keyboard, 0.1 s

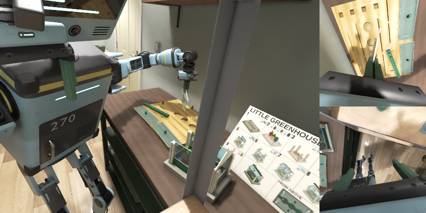R -189 134 251, 0 100 0, -50 0 -86, 110. L 187 380 1011, 1 100 0, -100 1 -9, 2. Base. Camera 600, 3 44 90, 100 -7 0

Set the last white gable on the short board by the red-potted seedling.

L> a4 r5 s24 e4 x2
